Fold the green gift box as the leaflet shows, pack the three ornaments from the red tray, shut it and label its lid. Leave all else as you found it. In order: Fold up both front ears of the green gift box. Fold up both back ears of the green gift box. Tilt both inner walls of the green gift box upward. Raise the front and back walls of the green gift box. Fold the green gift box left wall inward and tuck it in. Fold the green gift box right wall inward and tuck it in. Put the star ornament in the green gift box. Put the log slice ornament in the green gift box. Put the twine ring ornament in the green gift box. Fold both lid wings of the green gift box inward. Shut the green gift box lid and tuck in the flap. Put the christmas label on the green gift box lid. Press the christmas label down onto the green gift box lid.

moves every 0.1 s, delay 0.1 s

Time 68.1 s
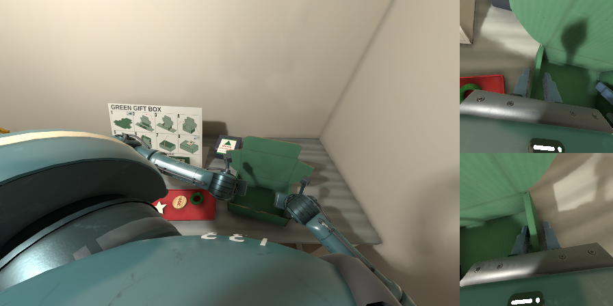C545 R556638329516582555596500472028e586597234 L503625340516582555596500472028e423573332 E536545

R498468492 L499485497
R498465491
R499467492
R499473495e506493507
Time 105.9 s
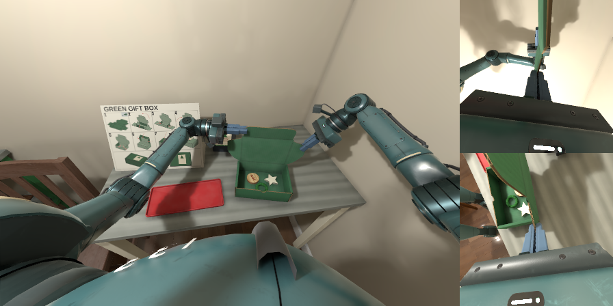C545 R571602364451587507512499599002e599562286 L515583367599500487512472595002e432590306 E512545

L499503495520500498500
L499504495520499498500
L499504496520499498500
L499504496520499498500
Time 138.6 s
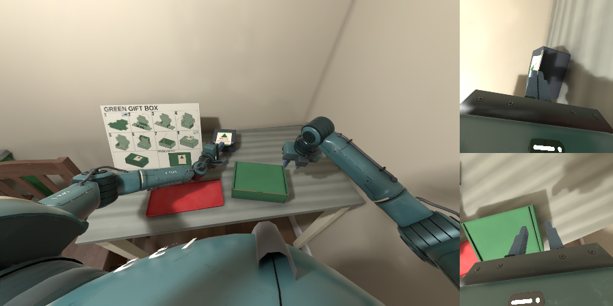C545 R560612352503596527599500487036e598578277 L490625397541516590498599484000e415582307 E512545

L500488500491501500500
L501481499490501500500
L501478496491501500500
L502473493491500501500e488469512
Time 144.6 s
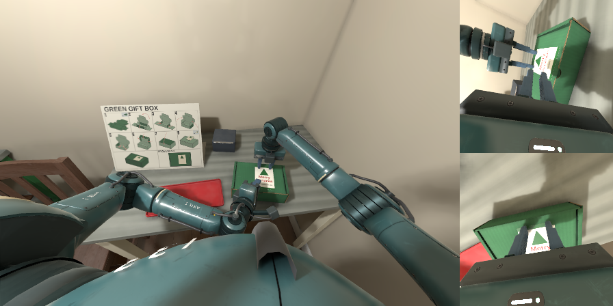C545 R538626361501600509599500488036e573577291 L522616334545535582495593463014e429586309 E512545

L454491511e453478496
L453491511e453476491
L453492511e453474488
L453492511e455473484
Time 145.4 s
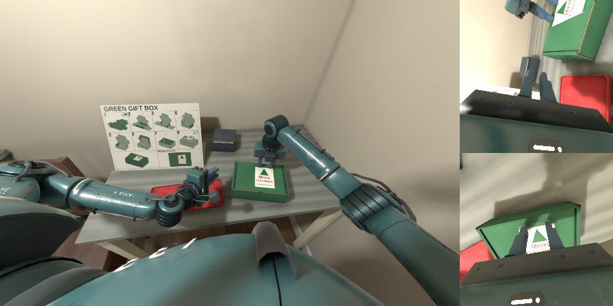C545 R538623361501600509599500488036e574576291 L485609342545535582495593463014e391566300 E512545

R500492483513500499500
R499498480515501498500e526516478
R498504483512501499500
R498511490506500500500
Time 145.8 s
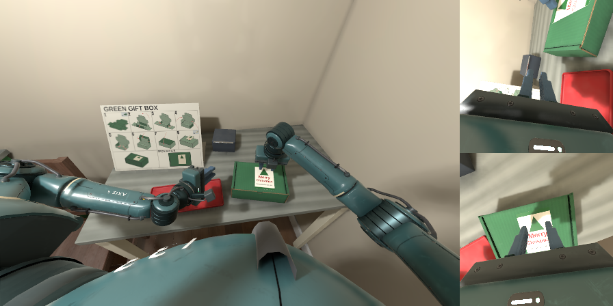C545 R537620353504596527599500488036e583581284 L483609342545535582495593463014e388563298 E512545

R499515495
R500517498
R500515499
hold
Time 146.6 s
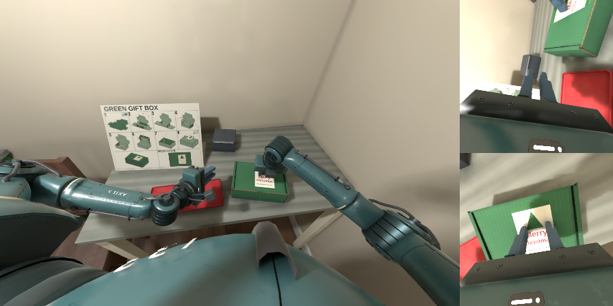C545 R537626351504595531599500488036e585585280 L484609342544535582495593463014e389564299 E512545

R499482496
R498480486
R497489476
R498503479
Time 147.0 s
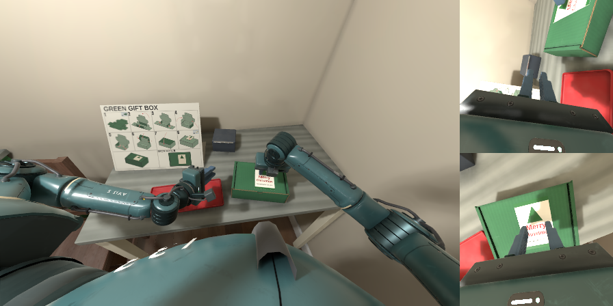C545 R536620345503595531599500488036e588585279 L484609342545535582495593463014e389564299 E512545

R499513487
R500519494
R500519498
R500512499
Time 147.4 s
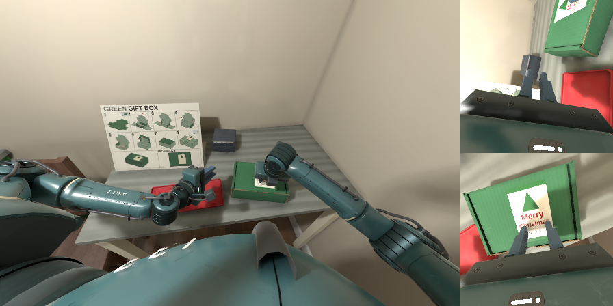C545 R536625342503595531599500488036e588587276 L483609342544535582495593463014e389564298 E512545

hold
hold
R500493500 L500501500500500500540
R501481500 L500500500500500500540
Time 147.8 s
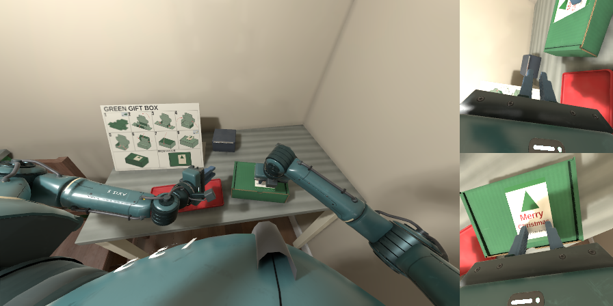C545 R536626342504595531599500488036e588588275 L483609342544535582495593463015e389564299 E512545

R505471500e507488506 L500500500500500500540
R511471498501500501524
R525476497503499503500
R537484496504499505500
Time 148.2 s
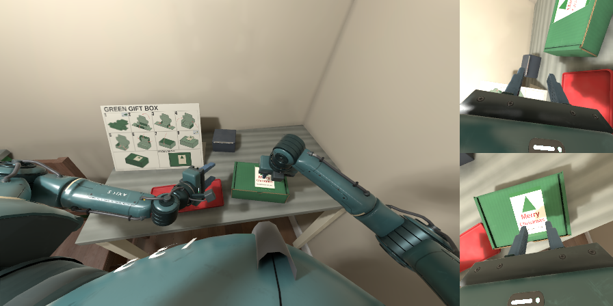C545 R539615341502595532599502488041e591585277 L483609342544535582495593463051e389564298 E512545

R544488495505499506500
R545489495505499505500
R545490494505499505500
R544490495505499505500
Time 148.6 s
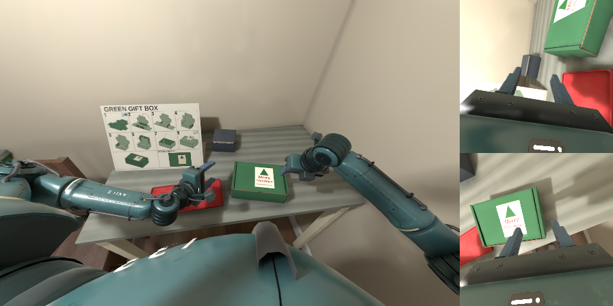C545 R558609339494592539599510490060e606582265 L483609342545535582495593463059e389564298 E512545

R538491496504499505500
R529493497503500504500
R514497498
hold
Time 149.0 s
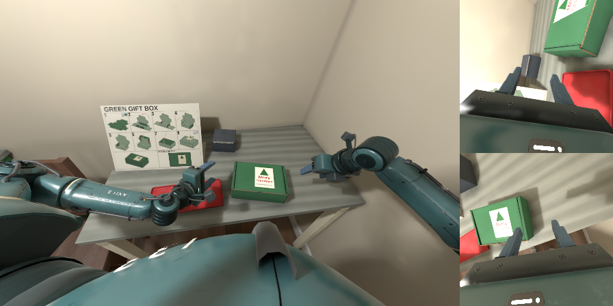C545 R573606337488589544598517492060e617578252 L483609342545535582495593463059e389564298 E512545

hold
hold
R501500500
hold
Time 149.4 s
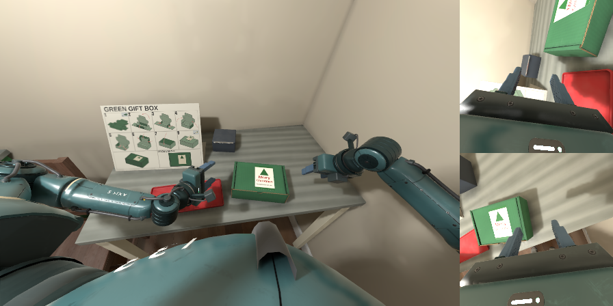C545 R573606337488589544598517492060e617577251 L483609342544535582495593463059e389564298 E512545

hold
hold
hold
hold
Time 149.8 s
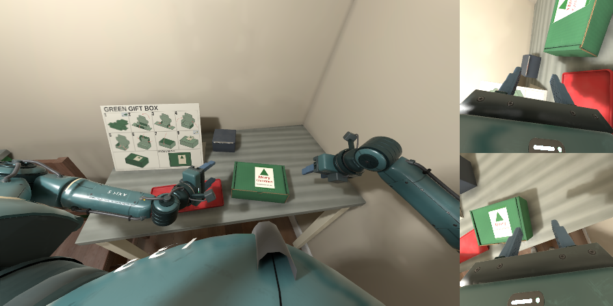C545 R573606337488589544598517492060e617577251 L483609342544535582495593463059e389564298 E512545

done
